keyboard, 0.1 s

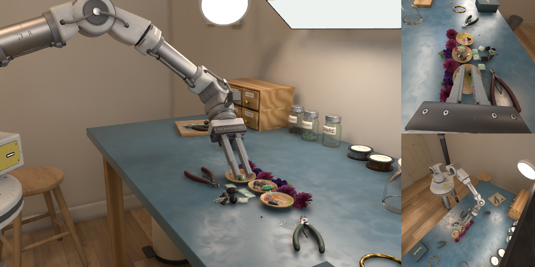R 90 307 770, 24 61 -75, -95 0 -30, 16. Camera 329, 0 27 96, 100 1 0

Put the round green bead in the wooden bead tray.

-
